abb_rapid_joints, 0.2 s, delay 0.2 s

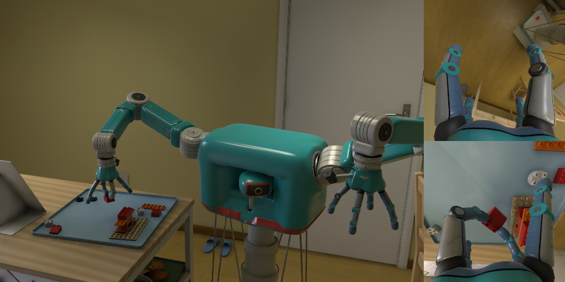R joints 75 118 -82 126 103 -74 -44, 294 -490 97, 0 0 -100, 39 92 1, 26, tips 0 -21 111, 86 0 117, 0 19 111, -79 0 120. L joints 145 93 -124 96 -60 101 -67, 386 447 310, 0 0 -100, 0 -100 0, 126, tips 0 73 123, 73 0 123, 0 -73 123, -73 0 123. Torso joints 400. Base. Camera 1367 673 779, -80 -53 -29, -55 84 0
T_ROB_R: MoveAbsJ [75.2,117.9,-82.2,125.9,103.5,-73.5,-44.3], vmax, fine, tool0;
T_ROB_R: g_MoveTo 26.2;
T_ROB_R: Set_thumb [0.0,-20.8,111.4];
T_ROB_R: Set_index [85.8,0.0,117.0];
T_ROB_R: Set_middle [0.0,18.8,110.9];
T_ROB_R: Set_ring [-78.6,0.0,120.2];
T_ROB_L: MoveAbsJ [145.3,93.1,-123.7,96.1,-59.9,100.6,-66.9], vmax, fine, tool0;
T_ROB_L: g_MoveTo 126.1;
T_ROB_L: Set_thumb [0.0,72.7,123.1];
T_ROB_L: Set_index [72.8,0.0,123.1];
T_ROB_L: Set_middle [0.0,-72.8,123.1];
T_ROB_L: Set_ring [-72.8,0.0,123.1];
Set_torso [400.4];
Set_base [0.0,0.0,0.0];

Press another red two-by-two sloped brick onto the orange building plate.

T_ROB_R: MoveAbsJ [79.2,101.3,-75.2,125.5,103.6,-80.7,-60.2], vmax, fine, tool0;
T_ROB_R: g_MoveTo 11.3;
T_ROB_R: Set_thumb [0.0,-9.8,104.4];
T_ROB_R: Set_index [85.6,0.0,117.4];
T_ROB_R: Set_middle [0.0,2.8,100.8];
T_ROB_R: Set_ring [-75.4,0.0,121.6];
Set_base [0.2,0.0,0.0];
